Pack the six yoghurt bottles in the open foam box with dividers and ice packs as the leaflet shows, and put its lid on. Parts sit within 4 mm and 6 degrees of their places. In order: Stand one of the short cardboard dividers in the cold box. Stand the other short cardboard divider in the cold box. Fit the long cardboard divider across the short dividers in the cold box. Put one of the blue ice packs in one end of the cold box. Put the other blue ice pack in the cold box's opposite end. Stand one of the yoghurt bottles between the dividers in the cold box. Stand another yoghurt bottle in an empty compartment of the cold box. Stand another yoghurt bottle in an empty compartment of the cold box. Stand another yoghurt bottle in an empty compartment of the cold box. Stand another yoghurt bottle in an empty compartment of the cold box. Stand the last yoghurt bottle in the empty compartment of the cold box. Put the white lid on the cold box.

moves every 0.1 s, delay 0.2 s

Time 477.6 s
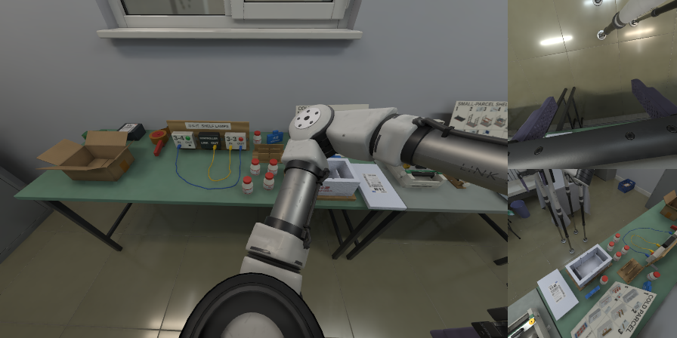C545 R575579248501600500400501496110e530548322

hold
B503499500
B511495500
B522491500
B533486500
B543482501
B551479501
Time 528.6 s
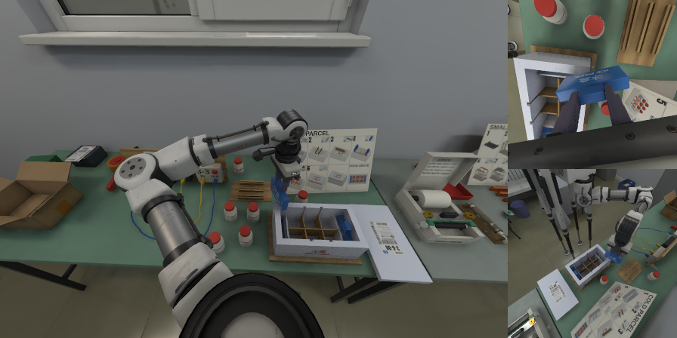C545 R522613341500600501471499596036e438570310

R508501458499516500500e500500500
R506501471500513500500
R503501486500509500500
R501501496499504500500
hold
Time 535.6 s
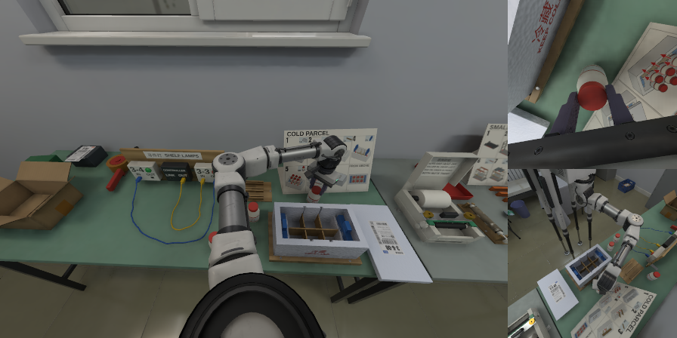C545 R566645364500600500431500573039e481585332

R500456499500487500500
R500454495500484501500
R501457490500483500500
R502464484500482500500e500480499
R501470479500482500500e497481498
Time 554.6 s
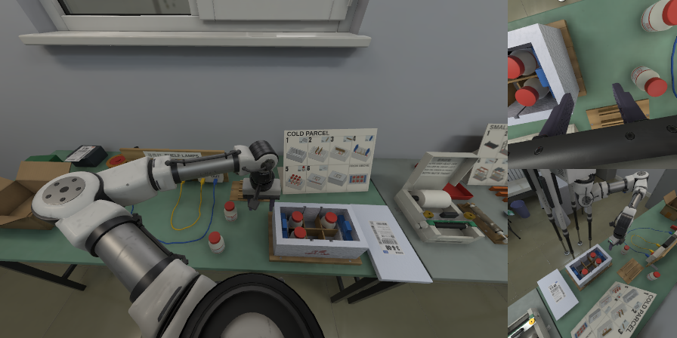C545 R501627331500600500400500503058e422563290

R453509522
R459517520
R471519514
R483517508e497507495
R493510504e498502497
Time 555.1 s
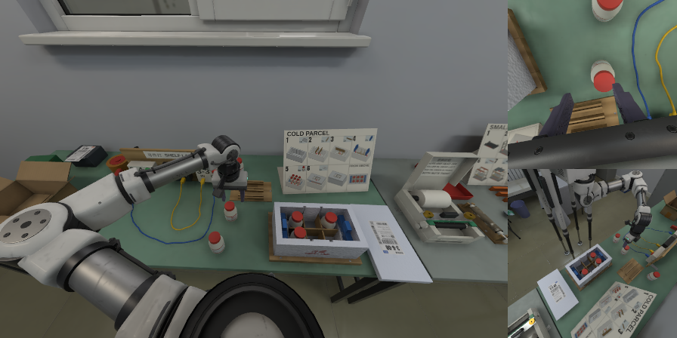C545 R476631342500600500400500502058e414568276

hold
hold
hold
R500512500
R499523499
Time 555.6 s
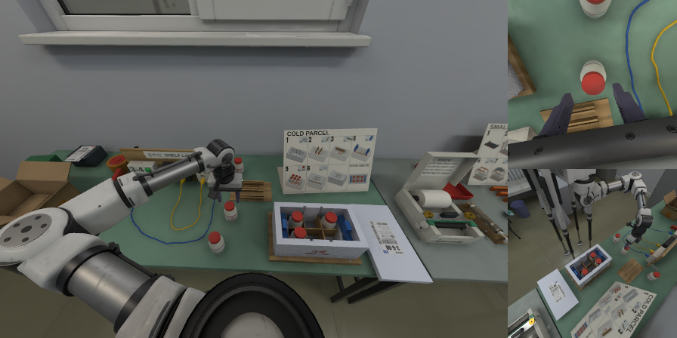C545 R473635343500600500400500503058e414570275

R499525499500501500500
R499519499
R500511500
hold
hold
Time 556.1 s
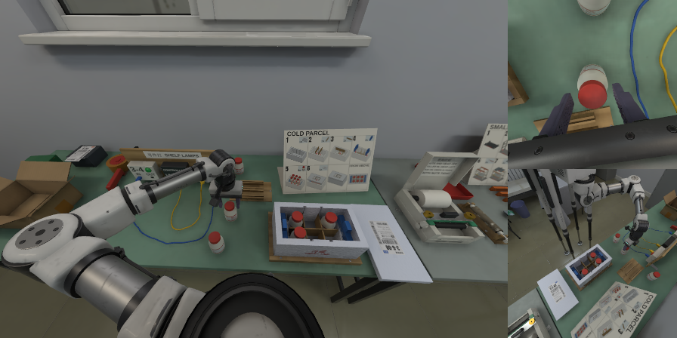C545 R473645343499600500400499503058e413576275

R500500500500500500475
hold
hold
hold
hold
hold
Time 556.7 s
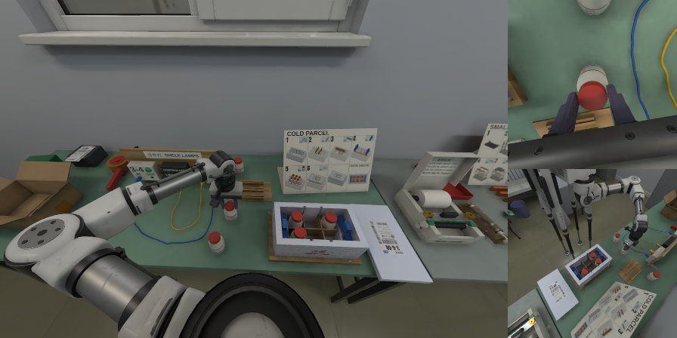C545 R473645343499600500400499503039e413576275

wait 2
R500487500e500489499
R500474500
R501460500
R503451499
R510449497e504472501
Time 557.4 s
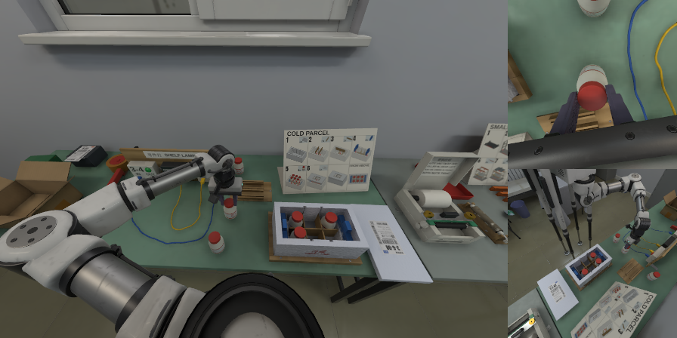C545 R473638343500600500400500503039e413572275

R519453494500499500500
R531462490
R541473487
R547485484e516484524
R550493483500500500500e518485527
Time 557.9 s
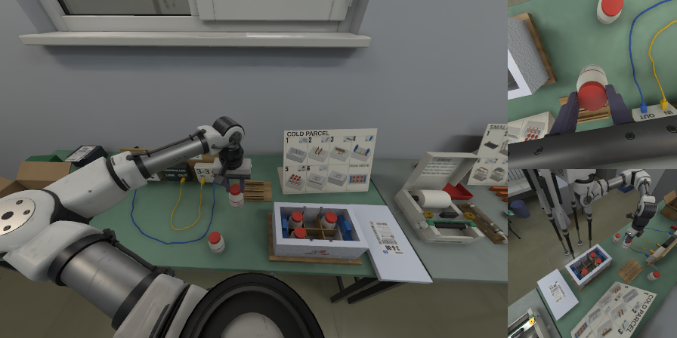C545 R484614340500600500400500503039e416560277

R551498483e521487530
R551500483
R551500484
R551500484
R551500483e536488534
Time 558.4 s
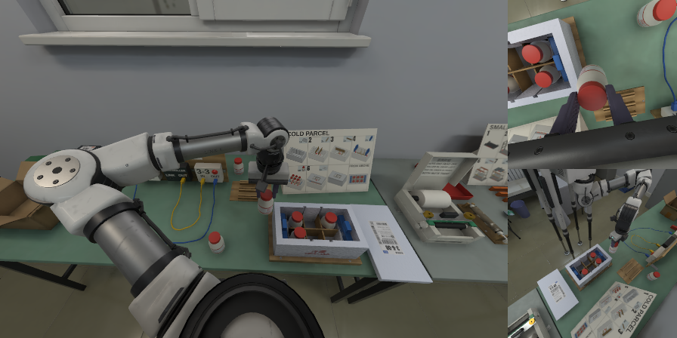C545 R511612331499600501400499503039e426553292

R551500483500500500500e540490534
R550499484e541505537
R551499484e544509536
R551499484e548500530
R551500484e550492524
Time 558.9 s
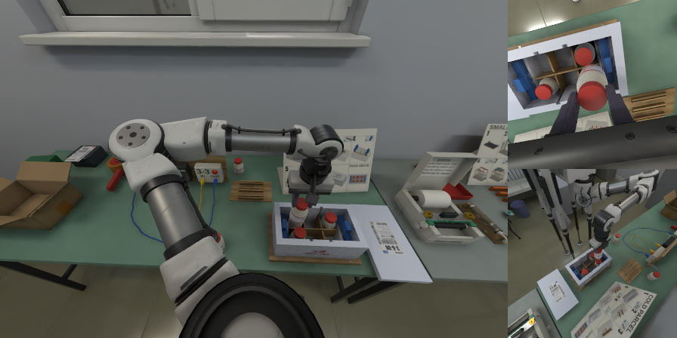C545 R538612323499600501400499503039e446550311

R549500484
R545500486
R535501489e537507514
R523502492e525516512
R511501496e512513507
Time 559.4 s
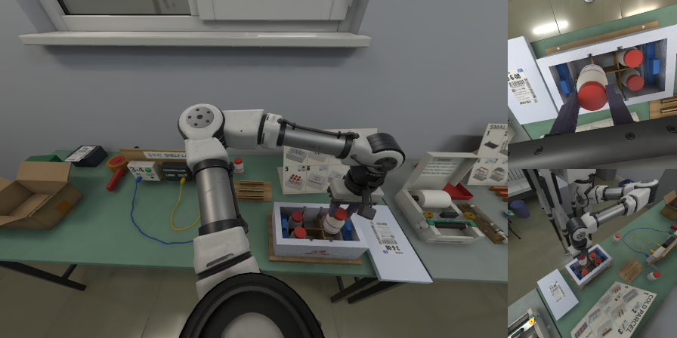C545 R564612314499600501400499503039e472548325

Re504504502
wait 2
R500500500
hold
R500504499
R500513499
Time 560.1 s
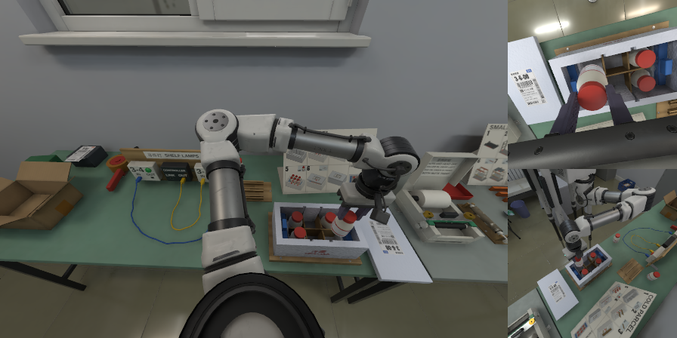C545 R568613313500600501400500503039e479553328

R500523499500500499500
R500530499
R500533499
R500531500
R500530501e502513503
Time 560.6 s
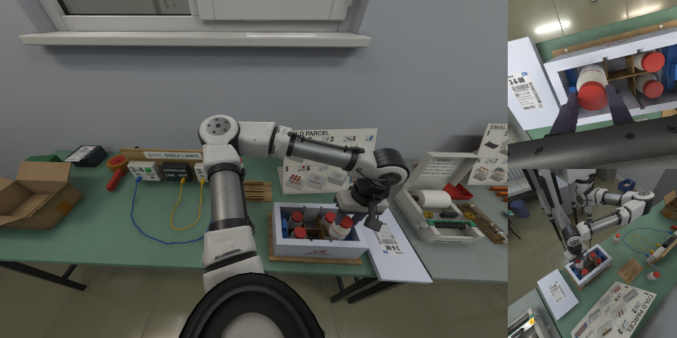C545 R568622313500600501400500503039e479557329

R500530500e502512503
R500526500e502513503
R500519500e502509502
R500512500500500500510
hold
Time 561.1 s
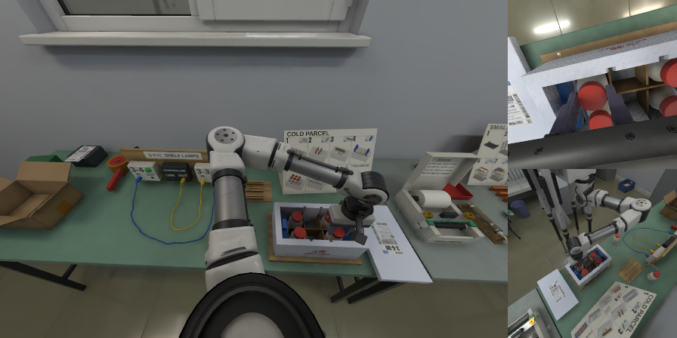C545 R569638313500600501400500503039e480566331

hold
hold
hold
hold
hold
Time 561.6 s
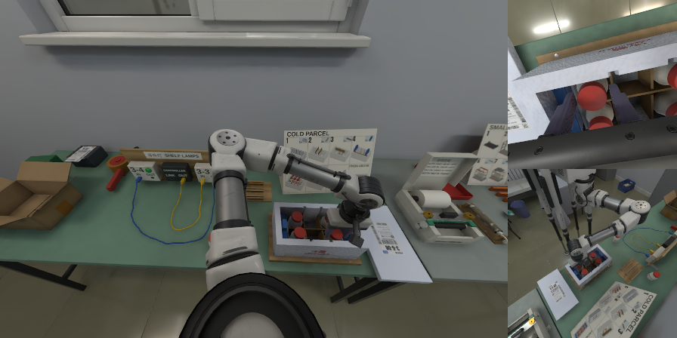C545 R569641313500600501400500503049e481567331

hold
R499486500
R495472501500500500509
R481469502
R466474503e461486487
R454482505e450489481
R448490506e444494476
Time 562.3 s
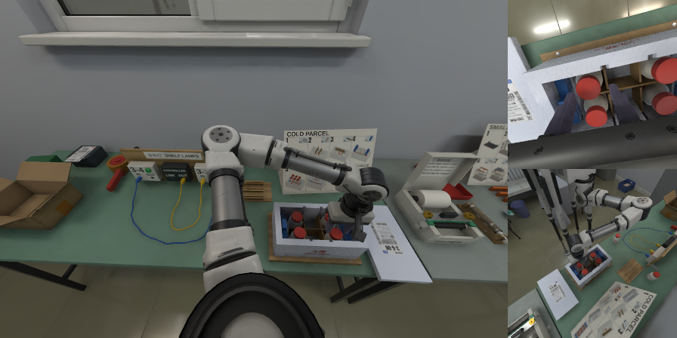C545 R565632313500600501400500503049e476563330

R446496506e442501472
R445499505e444503467
R445500504e446504462
R446500502499500500500e449504457
R446500501e451504452
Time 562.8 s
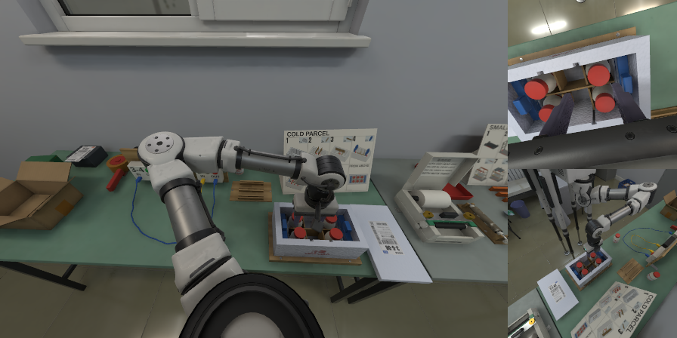C545 R538627316501600501400501503058e447561316

R446500500
R445500499
R445501497
R446500495e470505438
R446500494e475504436
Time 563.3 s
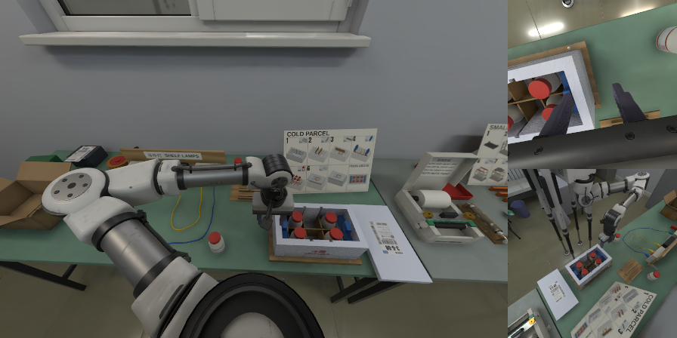C545 R508627316501600500400501503058e421564289

R446500493e481506436
R447502493e486510438
R451509494e492511446
R456517496e495511454
R469519498
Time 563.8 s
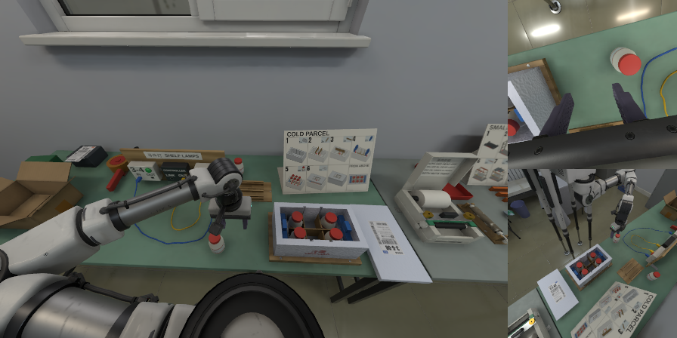C545 R479627313501600500400501503058e409568254

R481517499
R492510500
hold
R500500501501501500500
hold
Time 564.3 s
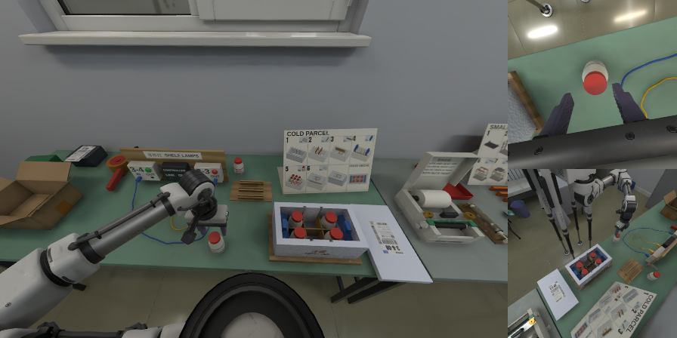C545 R464635311500600499400500503058e408573240

R501500500500500500500
hold
hold
R498512499
R496523499500500501500
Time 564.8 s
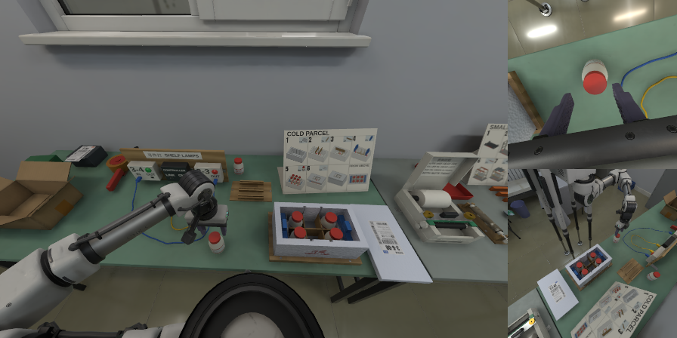C545 R464635311500600500400500503058e408573240

R496525499
R498519500
R500511500
R500504500
hold
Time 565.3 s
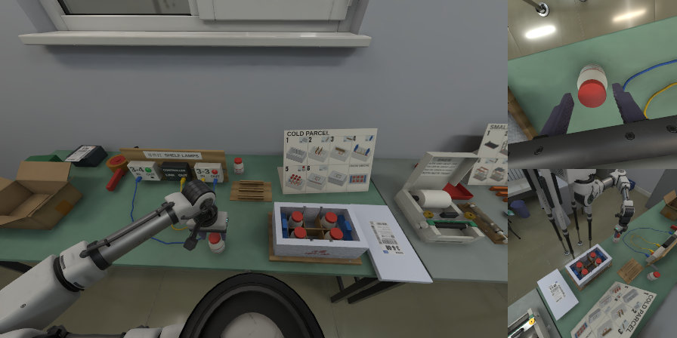C545 R463644311499600500400499503058e408578239

R500500500500500500476
hold
hold
hold
hold
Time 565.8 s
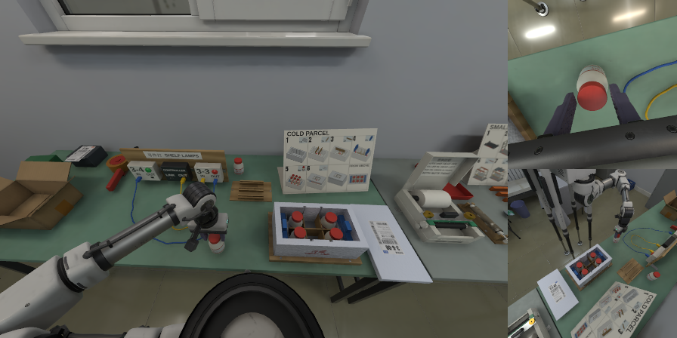C545 R463646311499600500400499503043e408579240

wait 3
R500487500
R500473500
R500460500e501476498
R503451500
R511449500
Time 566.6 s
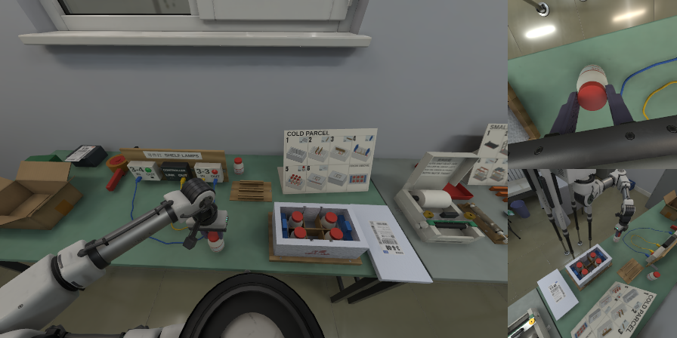C545 R463640311499600500400499503039e408576239

R521452500
R533462500e504474527
R543473501e507474539
R550486501e510477548
R553494501e514479553
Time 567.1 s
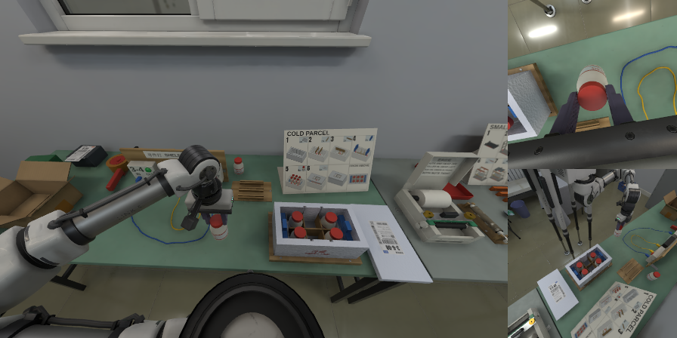C545 R472615311499600500400499503039e409562246

R554498501e519480555
R554500501e524481557
R555501500500499499500e529485558
R555500501e533499563
R555500501e538502561
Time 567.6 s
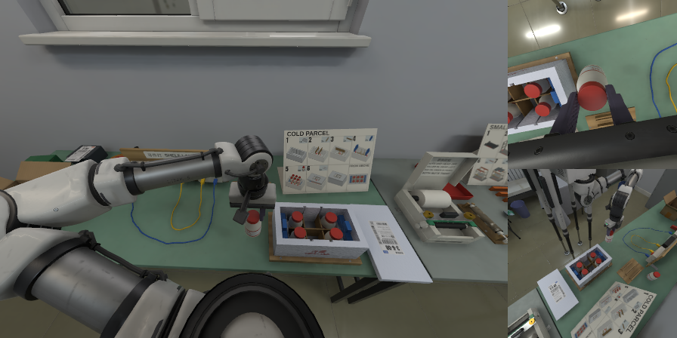C545 R500612312499600500400499503039e418550274

R555500502e544497556
R554500501e547504553
R554500501e550505548
R552501502e553499539
R549500502
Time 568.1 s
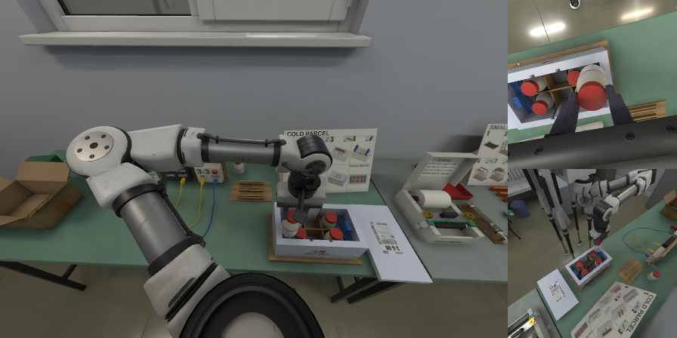C545 R530612312500600501400500502039e439549305

R538501501
R525501501
R512501501
hold
hold
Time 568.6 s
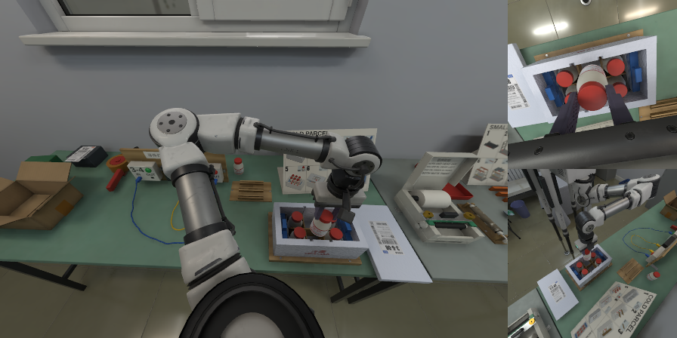C545 R552612313500600501400500502039e461549320

hold
hold
R499508500
R499518499501500501500
R500528499
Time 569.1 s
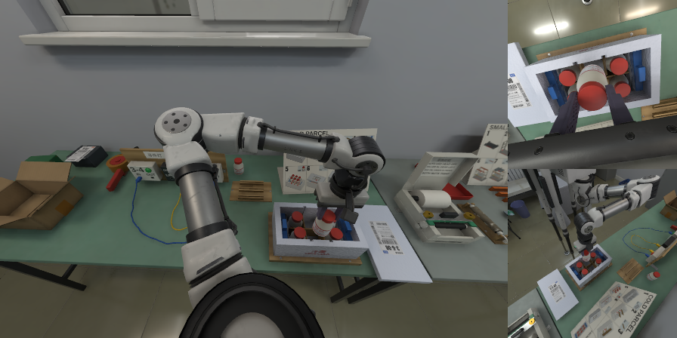C545 R553613313501600501400501502039e462549321

R500533500e504513506
R500533500e502511505
R500530500
R500529500
R500529500
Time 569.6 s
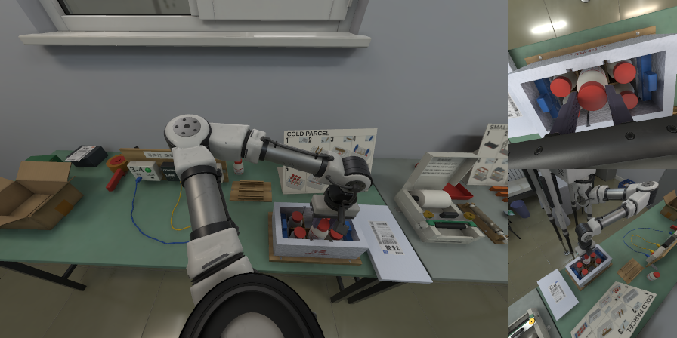C545 R553627313500600502400500502039e464554323

R500524499
R499516499500500500510
R500507500
R500502500
hold
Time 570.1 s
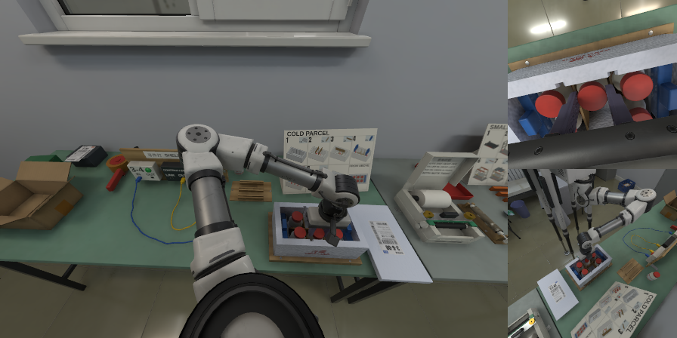C545 R553641313500600502400499502039e466561326

hold
hold
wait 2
R500488501500502500500e498493498
R499477502500505500509e495486495
R496475505500509500500e491486493
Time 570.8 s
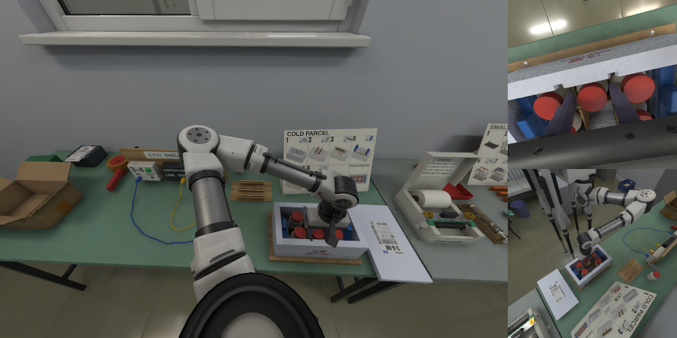C545 R553641313500600502400500502049e466561326

R492478511500512500500
R485482522500515500500
R478485531500517500500
R472490537500517500500
R469495540500516500500e472505485
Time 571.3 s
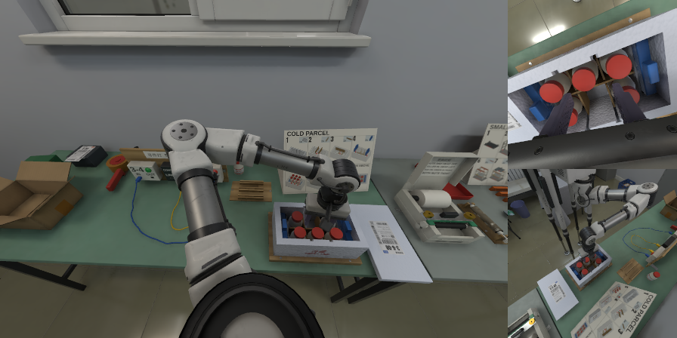C545 R549629318500600502402500520058e459556322

R469499542500516500500e475506486
R469500543500517500500e479508488
R468501543500517500500e482508489
R468501542501517500500
R469500542501517500500
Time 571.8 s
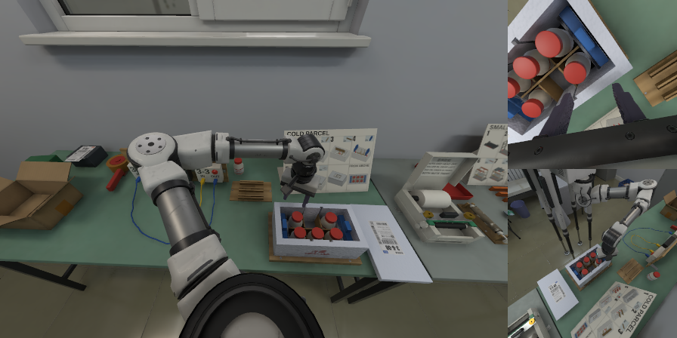C545 R533627339500600501413500549058e445560315

R469500542501517501500
R468500543501518501500e495505497
R468500543500518500500e498503499
R468500542500517500500
R469500542501517500500
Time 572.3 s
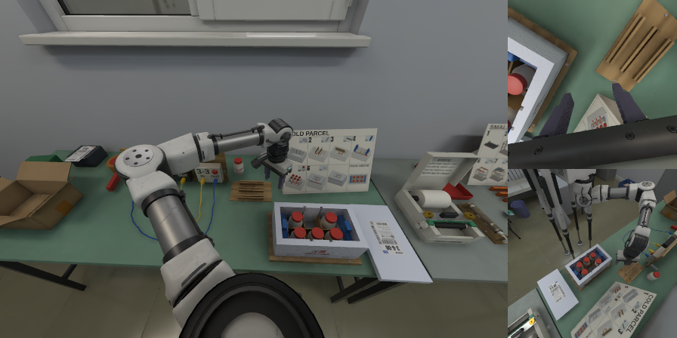C545 R516627362500600501432500574058e440565311

R469500543501518501500
R468500543501518501500e508503507
R469500543501517500500e509503507
R469500543501517500500e512504509
R469501543501518501500
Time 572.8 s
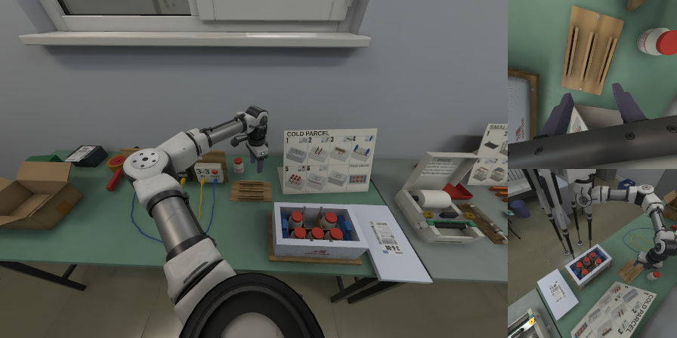C545 R498627384500600500459501591058e441568313

R469503542501518501500
R472509538501517501500
R477516533501516501500
R484519523501513501500
R491516514501509500500
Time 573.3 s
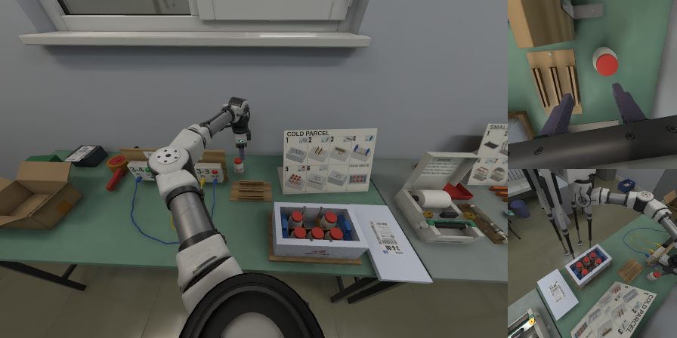C545 R482629405501600499489501599058e451572320

R496509507
hold
hold
hold
R501512497e497503500
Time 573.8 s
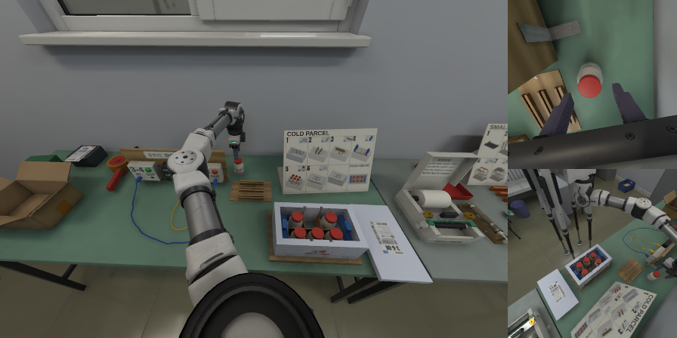C545 R476635412501600500503500600058e456576324

R502523495e495507497
R502525496
R501519499
R500510500
hold
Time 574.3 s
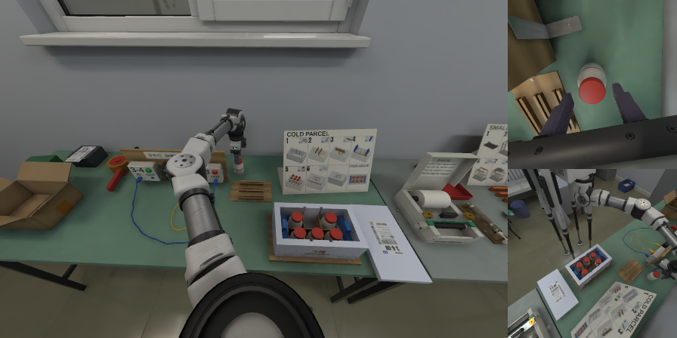C545 R477643411500600500503500600058e455579323

R500500500
R500500500500500500476
hold
hold
hold
hold
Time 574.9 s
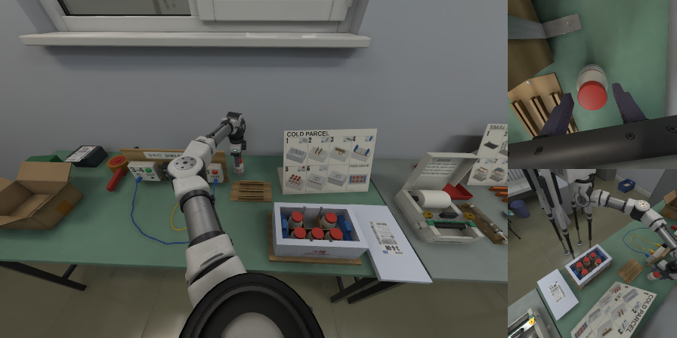C545 R477646411500600500503500600058e455581323

hold
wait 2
R500488500500502501500
R500475500500504501500
R500460499500509500500
R501453498500514500500e499475498
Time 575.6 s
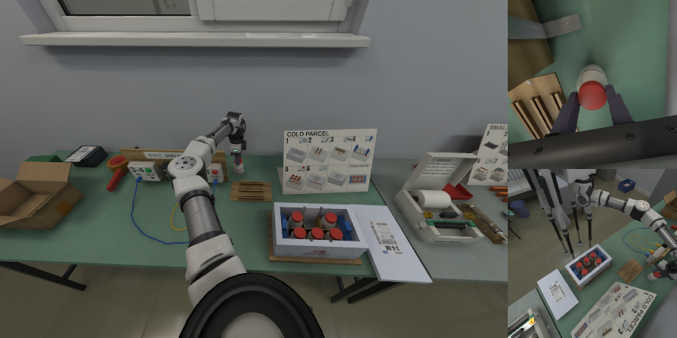C545 R477644411500600500504500600038e455580323

R505452495500517500500e498474497
R510456489500518500500e494477494
R516464483500519500500e491481493
R521472477500519500500e489484492
R526481471499518500500e486488488
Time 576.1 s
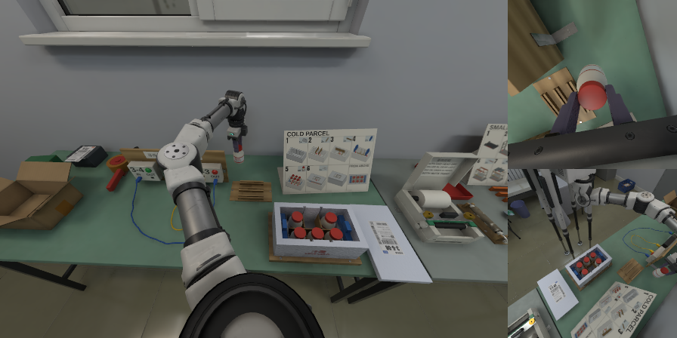C545 R479621408500600500529500596038e453568321

R531488466500518500500e486492490
R534494463500517500500e487496491
R535498461499517500500e489496491
R536500460499517499500e492498494
R537501460499517499500e495499496
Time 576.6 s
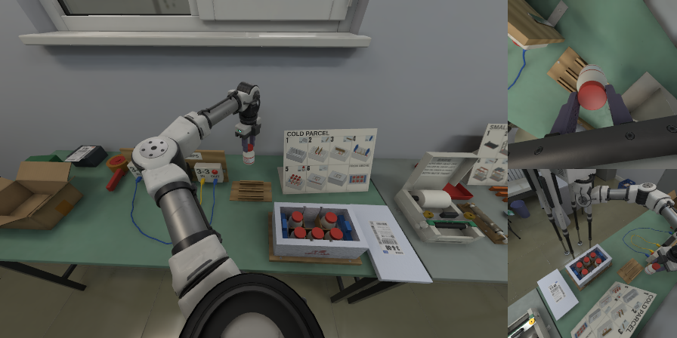C545 R494612393499600501559500581038e446562316

R537500461499516499500e497501498
R536500461500516500500e500500500
R536500460500516500500e503499502
R536500460499517500500e506498504
R536500461499517500500e509498506
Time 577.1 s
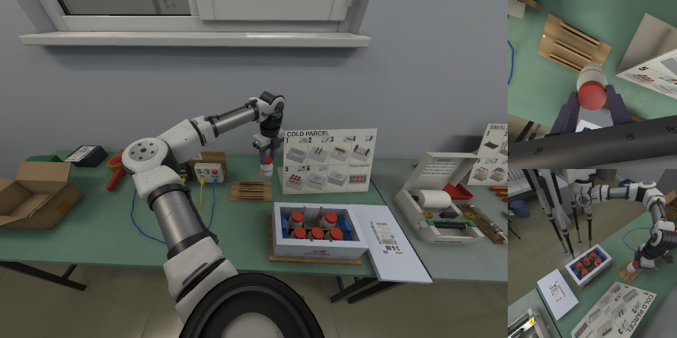C545 R513612372499600501581500559038e444562314

R536500461500516500500e510499507
R536500461500516499500e512499508
R535499461499516499500e516499510
R535499461499517500500e520499512
R535500461500517500500e524498513
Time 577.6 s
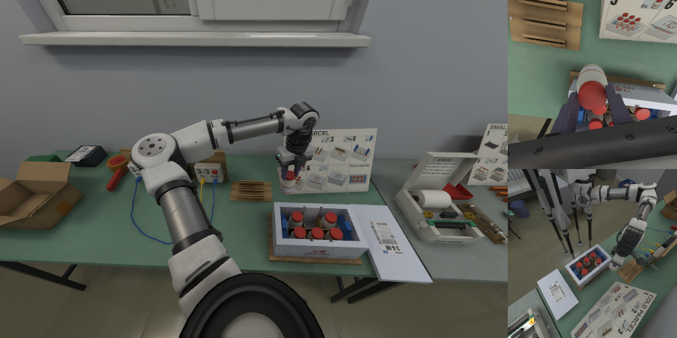C545 R532612352500600502595500532038e448561317

R533501463500515500500e524497512
R530500467500512500500e523497511
R521501477500509500500
R512501487500507500500
R504501495499504500500
